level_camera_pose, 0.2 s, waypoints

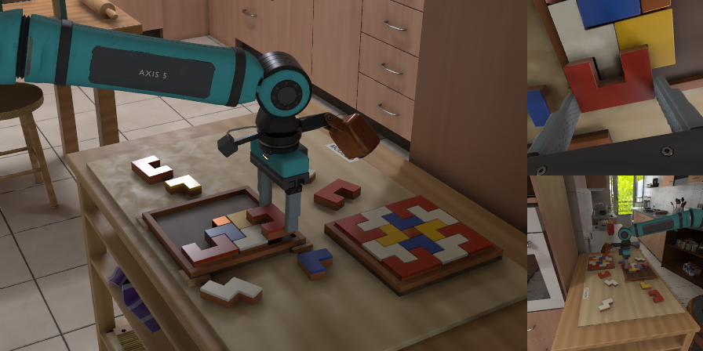R 22 646 1091, 0 100 0, -48 0 88, 76. Camera 704, 0 47 88, 100 0 0
R506662523500600500452500588076

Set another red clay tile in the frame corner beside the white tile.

R506663523499600500452500588069
